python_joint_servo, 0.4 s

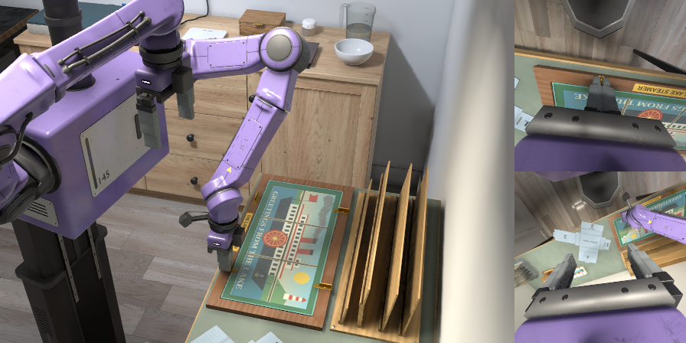R joints 147 30 85 110 104 119 -140, 290 -44 504, 0 0 -100, 0 100 0, 94. L joints 109 16 32 130 -101 -45 136, 286 120 23, 0 0 -100, -18 98 0, 4. Torso joints 845. Base. Camera 837 -778 1068, -37 72 -59, 89 45 -1
right.servo_j([2.558, 0.529, 1.488, 1.913, 1.813, 2.071, -2.439])
right.gripper.move(0.094)
left.servo_j([1.905, 0.283, 0.551, 2.265, -1.764, -0.780, 2.382])
left.gripper.move(0.004)
torso.move(0.845)
base.move(0.000, 0.000, 0.000)

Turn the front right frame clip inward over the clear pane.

right.servo_j([2.559, 0.529, 1.489, 1.914, 1.814, 2.071, -2.438])
left.servo_j([1.904, 0.286, 0.554, 2.263, -1.760, -0.784, 2.420])
left.gripper.move(0.024)
base.move(0.000, 0.000, 0.001)
